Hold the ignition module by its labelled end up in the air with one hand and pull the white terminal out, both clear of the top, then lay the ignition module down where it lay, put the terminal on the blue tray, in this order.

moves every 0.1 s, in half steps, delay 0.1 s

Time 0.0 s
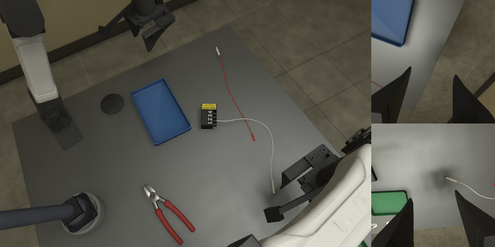C564 R547638272497600499438499578075 L456638390499600499439500579075

hold
R496496507503502502500 L506502494500496500500
R489492519507502504500 L514504485500492500500
R478482538513506510500 L530508469499484502500
R466472561521508515500 L548514449497474501500
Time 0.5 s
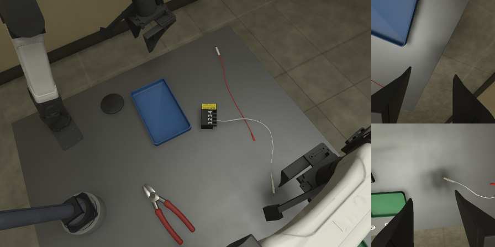C564 R544636276494600503439494579075 L459638387499600499434501575075

R457468577528510519500 L563518435496468502500
R452470578529512522500 L573518431496464502500
R451470576528512523500 L578518430497462501500
R452466574526510522500 L576520429497462501500
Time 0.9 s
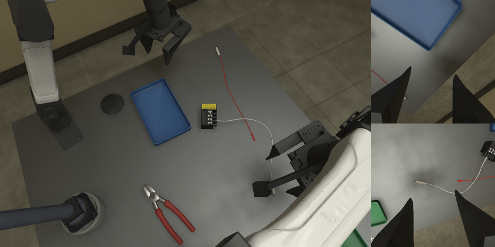C564 R537630288484596521446473580075 L470641376499600497420501560075

R460470565521508519500 L577522427497462501500
R469478549516508516500 L578522425496460502500
R483488529 L577522424496462502500
R493496517504502505500 L577524424497462501500
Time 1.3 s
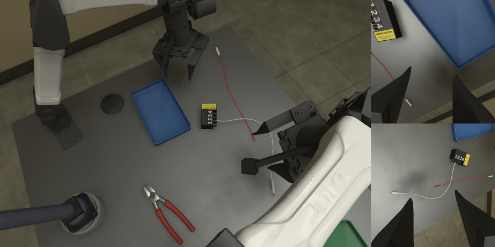C564 R529625299474590535455457578075 L486645360499600494406501534075

L573524422496462502500
L571522426495464501500
L560518437497470501500
L542514452497478501500
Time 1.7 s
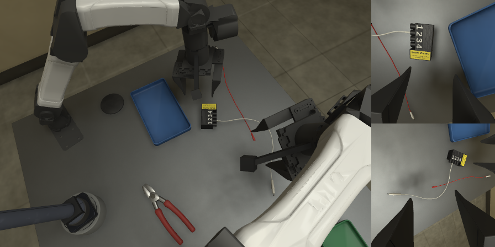C564 R529624300474590535455456578075 L500648347500600492401501510075

L524512470497488501500
hold
L506506494
hold
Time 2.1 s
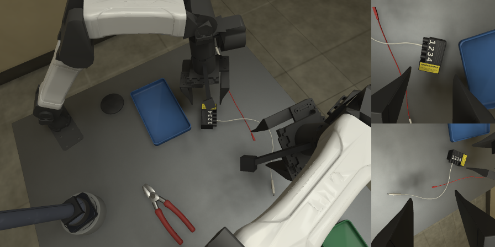C564 R529624300474590535455456578075 L502649344500600492400500505075

L505506496499500502491
L505512499
L506520501497498505500
L507534504496498507500
L508548507497496510500
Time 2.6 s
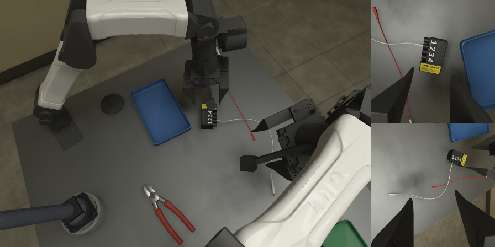C564 R529624300474590535455456578075 L503651344498600491400499505066

L507554508497496510500
L507554508
L506546506496498502500
L503538502
